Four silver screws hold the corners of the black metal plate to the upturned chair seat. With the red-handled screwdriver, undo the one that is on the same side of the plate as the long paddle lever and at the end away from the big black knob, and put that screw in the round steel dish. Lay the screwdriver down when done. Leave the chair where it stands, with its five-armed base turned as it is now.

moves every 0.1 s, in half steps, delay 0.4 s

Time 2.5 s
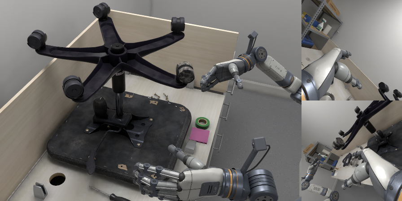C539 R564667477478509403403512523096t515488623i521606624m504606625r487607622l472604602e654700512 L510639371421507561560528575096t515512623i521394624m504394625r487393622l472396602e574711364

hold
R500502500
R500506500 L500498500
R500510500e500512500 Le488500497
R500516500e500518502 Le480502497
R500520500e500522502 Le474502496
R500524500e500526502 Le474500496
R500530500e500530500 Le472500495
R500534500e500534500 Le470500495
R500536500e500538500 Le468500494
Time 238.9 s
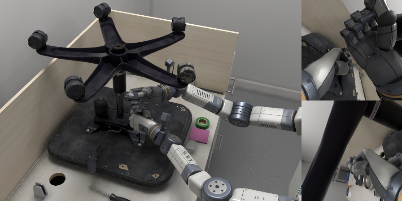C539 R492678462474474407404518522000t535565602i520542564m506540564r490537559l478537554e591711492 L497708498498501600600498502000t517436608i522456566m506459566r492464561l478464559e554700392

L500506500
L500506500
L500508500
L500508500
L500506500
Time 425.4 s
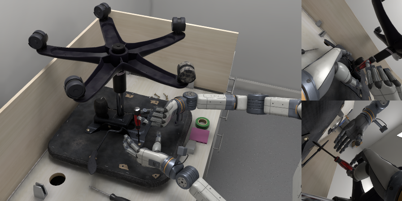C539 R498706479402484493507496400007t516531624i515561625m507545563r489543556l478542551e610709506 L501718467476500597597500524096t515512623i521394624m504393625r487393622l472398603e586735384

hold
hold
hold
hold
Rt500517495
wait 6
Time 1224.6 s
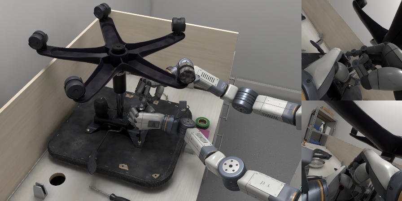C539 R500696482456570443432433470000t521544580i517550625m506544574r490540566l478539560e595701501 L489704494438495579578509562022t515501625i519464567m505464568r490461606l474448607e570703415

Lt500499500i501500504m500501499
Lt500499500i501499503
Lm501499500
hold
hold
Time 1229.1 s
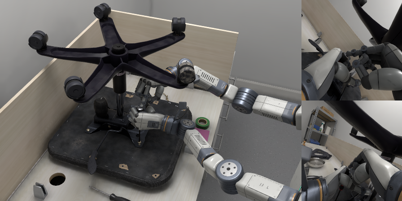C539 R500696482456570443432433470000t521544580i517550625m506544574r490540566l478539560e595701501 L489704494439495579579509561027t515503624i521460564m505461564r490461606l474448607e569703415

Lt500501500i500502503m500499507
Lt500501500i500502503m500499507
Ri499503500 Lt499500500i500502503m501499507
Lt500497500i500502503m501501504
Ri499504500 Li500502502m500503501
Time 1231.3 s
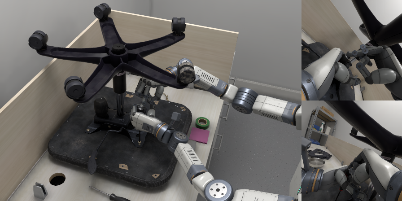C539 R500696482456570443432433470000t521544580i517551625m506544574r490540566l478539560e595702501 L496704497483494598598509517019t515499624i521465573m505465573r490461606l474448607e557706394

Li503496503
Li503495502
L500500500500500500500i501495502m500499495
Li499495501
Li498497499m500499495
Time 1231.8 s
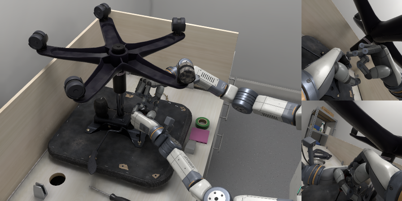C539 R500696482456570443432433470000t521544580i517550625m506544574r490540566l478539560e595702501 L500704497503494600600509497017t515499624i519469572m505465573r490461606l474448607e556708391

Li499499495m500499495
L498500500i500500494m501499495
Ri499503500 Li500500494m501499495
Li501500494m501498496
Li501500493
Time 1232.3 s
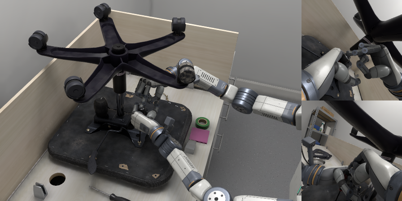C539 R500696482456570443432433470000t521544580i517551625m506544574r490540566l478539560e595702501 L500704497504494600600509497021t515500624i520462574m505464569r490461606l474448607e556708391

Ri499502500 Li501500493m500497498
Lt500501500m499496499
Li500499496m498496500
Ri500502500
hold
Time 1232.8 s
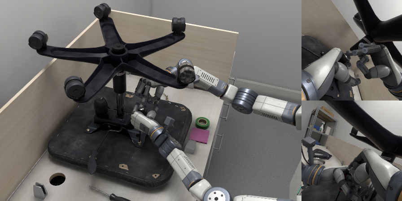C539 R500696482456570443432433470000t521544580i517551626m506544574r490540566l478539560e595702501 L500704497503494600600509497021t515500624i520463567m506464566r490461606l474448607e557708391

L498498501500494500500
Ri499501500 L492500500500480500500
L487500501500470500500
L478500499500452500500
L470500497500434500500
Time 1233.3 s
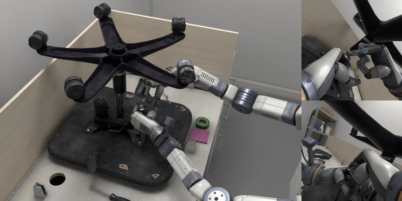C539 R500696482456570443432433470000t521544580i517551625m506544574r490540566l478539560e595702501 L500704497503494600600509498023t515501624i520464566m504462568r490461606l474448607e556708391

L472502495499434498500
L479502493499444498500
L483502492498454500500
L491502496500474500500
L498502500500490500500
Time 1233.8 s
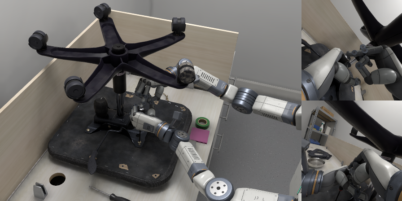C539 R500696482456570443432433470000t521544580i517550625m506544574r490540566l478539560e595701501 L493704496462494592592510538023t515501624i520464565m504462568r490461606l474448607e562706404

Ri499503500
L500502500
hold
hold
Ri499504501 Lt500499500i500502503m500501504
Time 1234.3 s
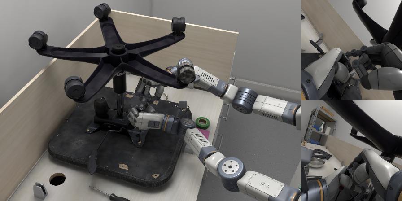C539 R500696482456570443432433470000t521544580i517549625m506544574r490540566l478539560e595701501 L489704494439495579578510562022t515501624i520464565m504462568r490461606l474448607e569704415

Lm500500505
Li500501503m500500506
Lt500501500i500501504m500500505
Ri499503500 Lt500501500m500502502
Lt500500501i500502503m500502500
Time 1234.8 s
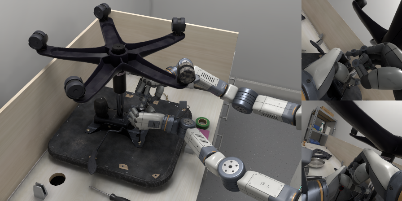C539 R500696482456570443432433470000t521544580i517550625m506544574r490540566l478539560e595701501 L489704494439495579578510562021t515500624i520466568m504463571r490461606l474448607e569704415

Lt500499500i499501503m501502499
Lt500499500i499500502
hold
Lt500501500i500499501
Lt500501500i500499500
Ri499504501
L500500502500504500500
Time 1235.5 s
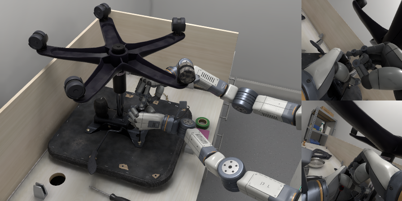C539 R500696482456570443432433470000t521544580i517550625m506544574r490540566l478539560e595701501 L489704494439495579578510562019t515500625i519467574m505465574r490461606l474448607e569704415

L505500505500520500500t500499500
Ri499503500 L513500507500536500500t500499500e454512429
L521498505502556500500t500501500e444506408
L527498507502570500500t500501500
L524500502500560500500t500500499
L516502500498542500500t500499500
L512500501500530500500
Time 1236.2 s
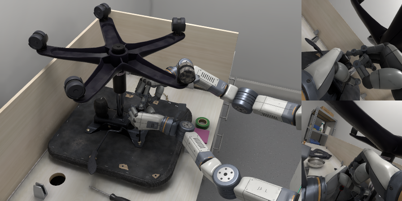C539 R500696482456570443432433470000t521544580i517551625m506544574r490540566l478539560e595701501 L492704496455495589589509546019t515500625i519466574m505465574r490461606l474448607e561706402

L511500498500526500500
L509502498500524500500t500501500e500510492
Lt500500499e501506496
L500502500t500500499
Lt500499500
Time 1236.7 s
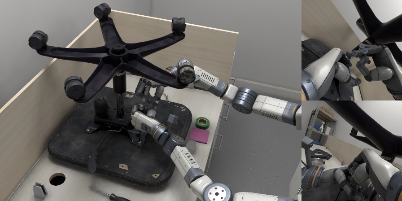C539 R500696482456570443432433470000t521544580i517550625m506544574r490540566l478539560e595701501 L499704497495494600599509506019t515500624i519466574m505465574r490461606l474448607e556706392

hold
Li500498497m500500494
hold
Li500498497m500499495
Lt500501500i500498497m500498496
Li501498497
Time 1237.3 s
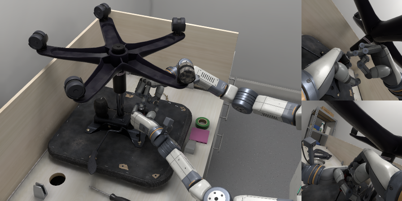C539 R500696482456570443432433470000t521544580i517550625m506544574r490540566l478539560e595702501 L500704497505494600599509495019t515500624i519466574m505465574r490461606l474448607e556708391

Li501498497m501498497
Li501498497m501498497
Ri500502500 Li501498497m501497498
Li500498497m500497498
Ri500501500 Li500498497m499497499
Li499498497m498497499
Lt500502500i499498498m498496499
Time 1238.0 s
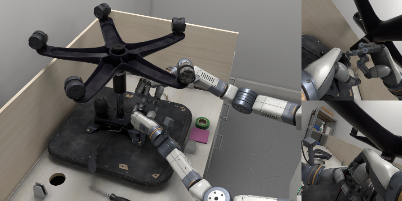C539 R500696482456570443432433470000t521544580i517551625m506544574r490540566l478539560e595702501 L500704497505494600599509496023t515500624i521461566m506462565r490461606l474448607e556708391

Lt500501500i499497498
L498500500500498502500t500499500
L494498501500488502500t500499500i501497498m501497498
L492500500500478500500
Ri499501500 L490500500500472500500
L484498500500460500500
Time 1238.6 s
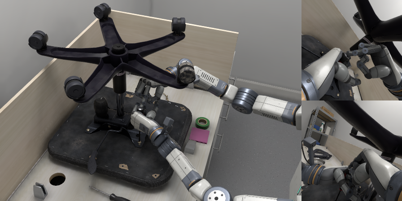C539 R500696482456570443432433470000t521544580i517551625m506544574r490540566l478539560e595702501 L500704497504494600599509496026t515501624i519460565m504461565r490461606l474448607e556708391

L474500498500442500500
L472500495498434500500
L479500495498442500500
Ri500501500 L483502494500452500500
L489500495500470500500
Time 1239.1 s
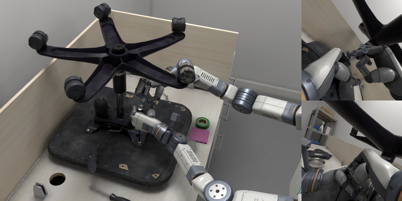C539 R500696482456570443432433470000t521544580i517551625m506544574r490540566l478539560e595702501 L494704496470494595595509530025t515500624i520459565m505460565r490461606l474448607e559706398

L497500497
Ri499502500
hold
Ri499503500 Li500502503m500502504
Lt500503499m500500506
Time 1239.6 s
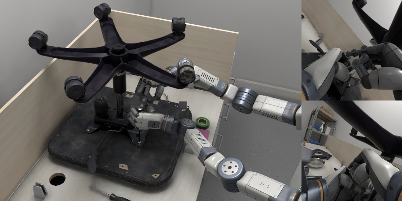C539 R500696482456570443432433470000t521544580i517549625m506544574r490540566l478539560e595701501 L489704495439495579579509561025t515500625i520459565m505460565r490461606l474448607e569704414

Li500502503m500499507
Lt500499500i500501504m500499508
Li500501503
Ri499504501 Lt500501500i500502503m501502503
Lt500502500i499502502m500504500
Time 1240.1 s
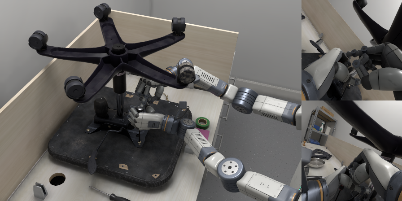C539 R500696482456570443432433470000t521544580i517549625m506544574r490540566l478539560e595701501 L489704494439494579578509561025t515502624i520461568m505461569r490461606l474448607e569704415

Lt500499500i499503501m500503498
Ri499503500 Li499503501
Li499503500
L500500502500498500500t500502500
Lt500502500i500500498
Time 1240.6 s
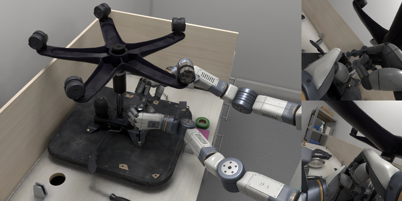C539 R500696482456570443432433470000t521544580i517550625m506544574r490540566l478539560e595701501 L489704494439494579579509561023t515502624i520464573m506464575r490461606l474448607e569704414

Ri499504501 Lt500499500i501497498
L500502500500502500500t500498500i502496500
L505500503500516500500i502495501
L513500507500534500500i502496502e453512433
Ri499503500 L519500507500552500500t500501500i500499501
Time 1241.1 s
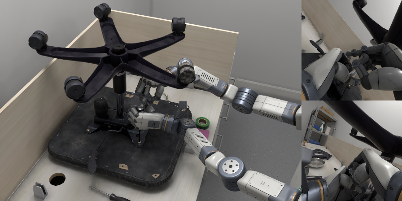C539 R500696482456570443432433470000t521544580i517549625m506544574r490540566l478539560e595701501 L489704494439494579578509562021t515501624i519466572m506464574r490461606l474448607e570703415

L525498506500568500500t500501500i499502500
L526500504500564500500t500499500i497505498
L520500503500544500500t500499500i497505498
L514502501500530500500i497505498
L512500501500526502500t500502500
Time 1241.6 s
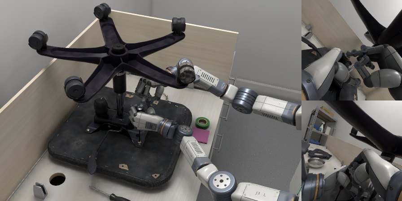C539 R500696482456570443432433470000t521544580i517551625m506544574r490540566l478539560e595702501 L493704496464494593593509536022t515500624i521461573m506464574r490461606l474448607e561706403

Ri499505501 L510502500500526500500i500501500e500508492
L506504499498516500500t499500500i503497501e499504496
Ri499506501 Lt500499500i503495502
R498502500 Li503495502
Li502495502
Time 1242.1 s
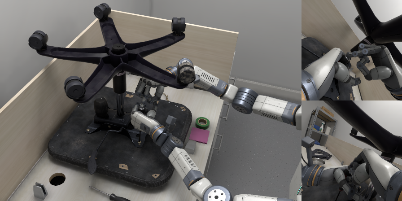C539 R500696482456570443432433470000t521544580i517549625m506544574r490540566l478539560e595702501 L500704497501494600600510500019t515500624i517467571m506464574r490461606l474448607e556707392

L500500500500500500500i501497500
Li500502500m500500498
Li499501494m500500494
Li498501493
Lt500502500i498501493m500499495
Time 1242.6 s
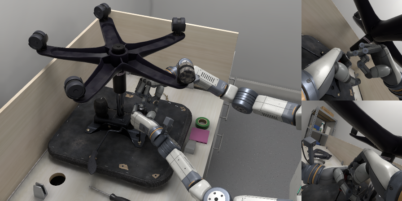C539 R500696482456570443432433470000t521544580i517550625m506544574r490540566l478539560e595701501 L500704497506495600599509495022t515500624i522461574m506464574r490461606l474448607e556708391

Lt500502500i497500493m500498496
Lt500499500i498500493m500498496
Lm500498496
Li500499496
Lt500502500i502498498m499497498
